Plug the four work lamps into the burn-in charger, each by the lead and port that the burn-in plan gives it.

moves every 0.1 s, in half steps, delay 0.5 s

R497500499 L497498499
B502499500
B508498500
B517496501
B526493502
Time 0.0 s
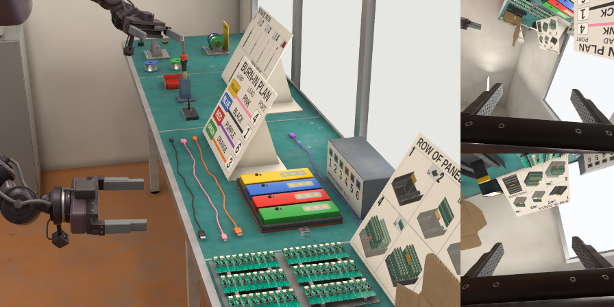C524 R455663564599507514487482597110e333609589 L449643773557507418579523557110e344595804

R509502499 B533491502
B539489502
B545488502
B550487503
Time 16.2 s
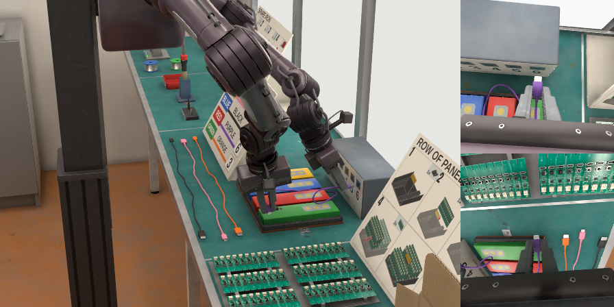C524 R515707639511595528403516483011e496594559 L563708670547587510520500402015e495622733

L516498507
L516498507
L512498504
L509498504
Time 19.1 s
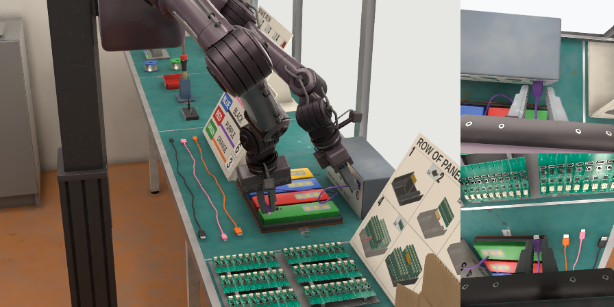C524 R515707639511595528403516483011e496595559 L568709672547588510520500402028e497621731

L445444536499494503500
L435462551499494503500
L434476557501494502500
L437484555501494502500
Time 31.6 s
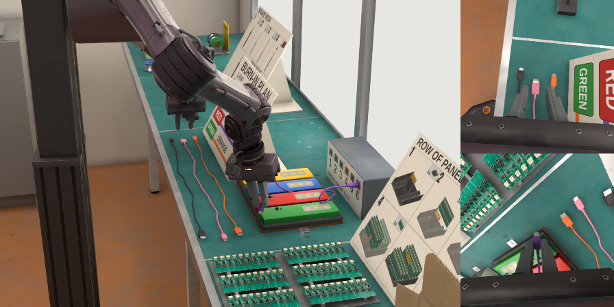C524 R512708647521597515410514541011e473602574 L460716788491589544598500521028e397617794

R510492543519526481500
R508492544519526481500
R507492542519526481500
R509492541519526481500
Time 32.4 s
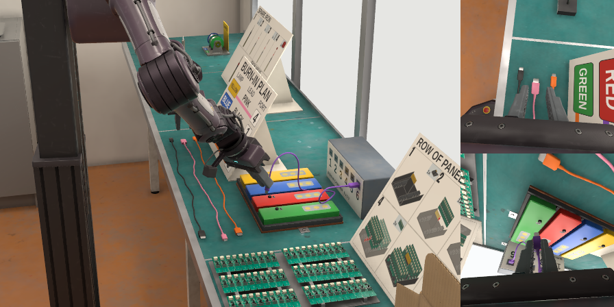C524 R516702662552581526436517575011e466610576 L460716788491589544598500521028e397618794

R507498538519526481500
R507508534518524484500
R504530521511514491500
R500550507504506495500
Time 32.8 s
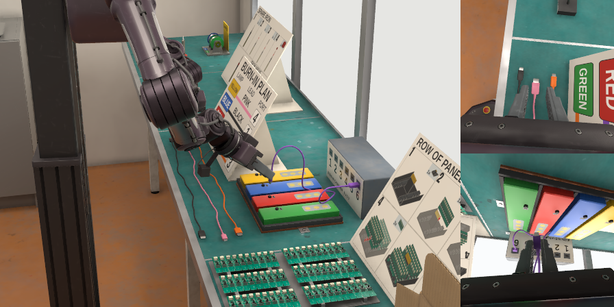C524 R519701672570568524457511590011e466621585 L460716788491589544598500521028e397618794

R499550498
R498538497
R497520499
hold
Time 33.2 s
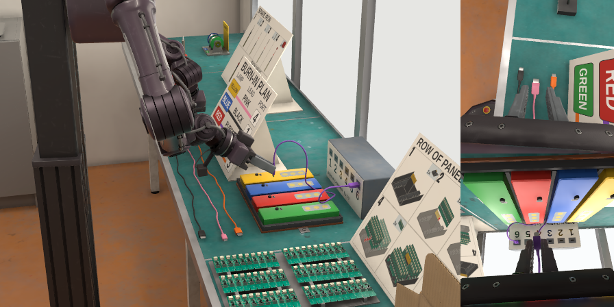C524 R521701681582554519477502597011e463633599 L460716788491589544598500521028e397618794

hold
hold
hold
hold
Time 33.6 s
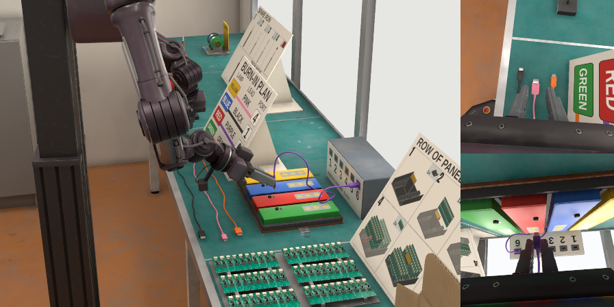C524 R521711682584552517479501598011e461637605 L460716788491589544598500521028e397618794

hold
R501498497
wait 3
R497510499
R497520499
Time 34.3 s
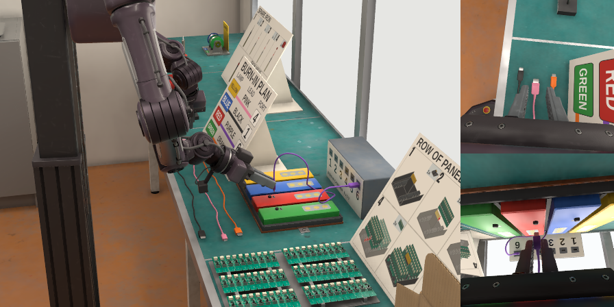C524 R521712682584552517479501598011e461637606 L460716788491589544598500521028e397618794

R497518499
R497514499
R497514499
R499514498
R499518498
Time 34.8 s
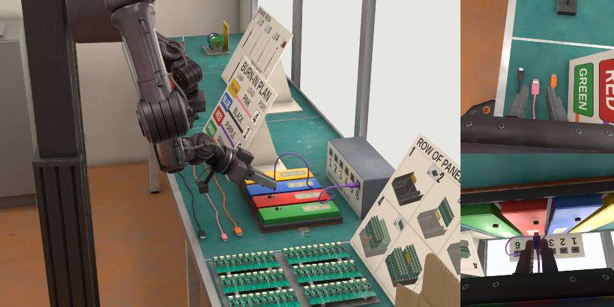C524 R521712682584552517479501598011e461637606 L460716788491589544598500521028e397618794

R499520498
R499518498
hold
R498506497
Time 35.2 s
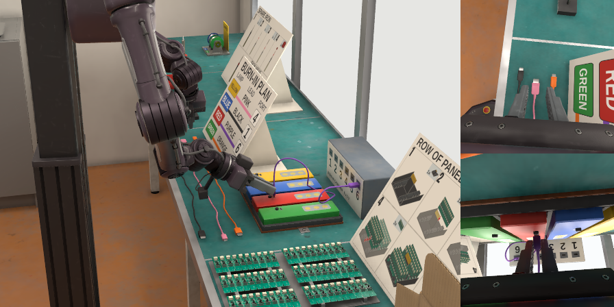C524 R521716682584552517479501598011e460638608 L460716788491589544598500521028e397618794

R498502497
R498498497
R498496497
hold
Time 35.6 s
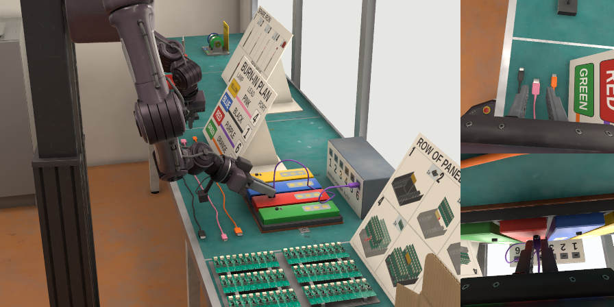C524 R521718682585550517480500598011e459639610 L460716788491589544598500521028e397618794

R497496499
R497498499
R497502499
R499502498
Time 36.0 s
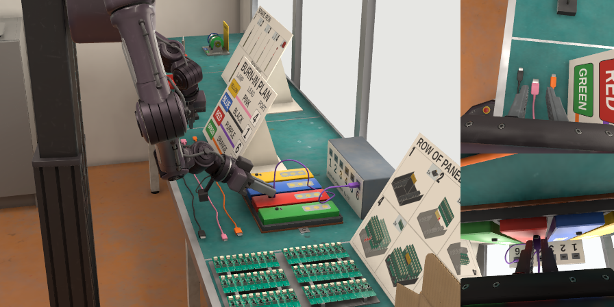C524 R521718682584552518479501598011e460639609 L460716788491589544598500521028e397618794

hold
hold
hold
R499502498500500500513
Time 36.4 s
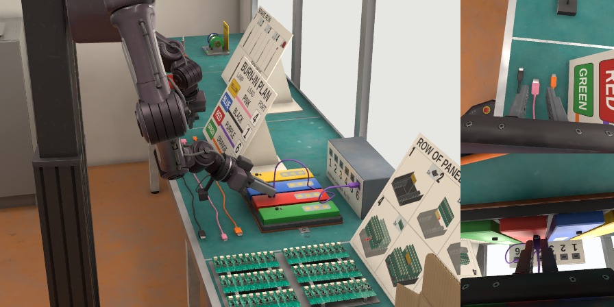C524 R521717682583552517479501598011e460638608 L460716788491589544598500521028e397618794

hold
hold
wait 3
R494496499
R481486495e504494491
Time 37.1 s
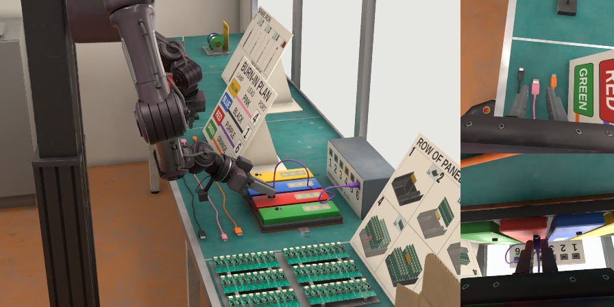C524 R521718682584552517479501598011e459639609 L460716788491589544598500521028e397618794

R465476489500498500500
R450466484495494503500
R440462478488490507500
R451472474480482513500
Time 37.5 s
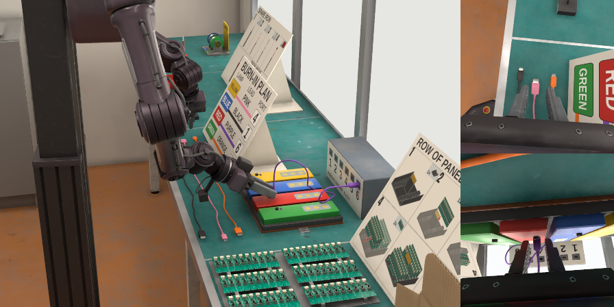C524 R521718682584552517479501598024e459639609 L460716788491589544598500521028e397618794

R469486472471474518500
R481490472466470521500
R481490472467470523500
R478492471467470523500
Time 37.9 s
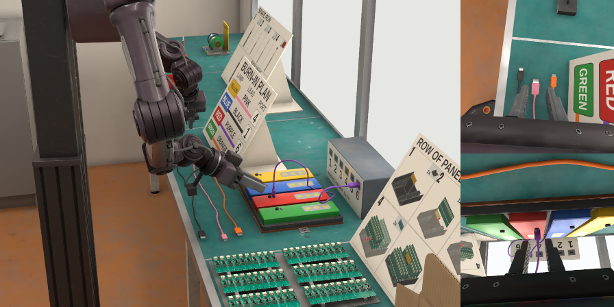C524 R512712680582555518476503597024e459637604 L460716788491589544598500521028e397617794

R478492471466470521500
R478492471466470521500
R478494471467470523500
R479500470467470523500
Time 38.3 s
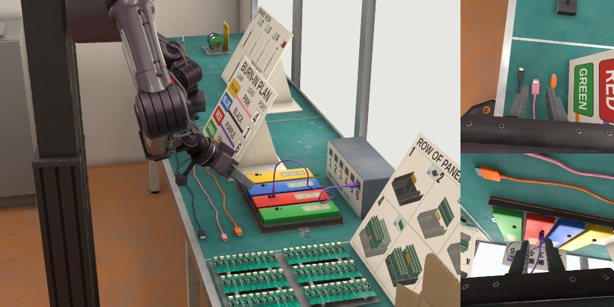C524 R506709675571568519459517589024e462629592 L460716788491589544598500521028e397618794

R481504469467470523500
R481508472467470523500
R482512471467470523500
R483516473466472521500
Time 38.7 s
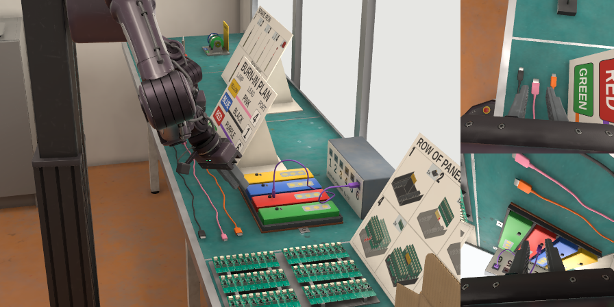C524 R500707668552584513433531568024e465620584 L460716788491589544598500521028e397617794

R483518473466472521500
R485518472465470524500
R484516470465470524500
R482516471465472524500
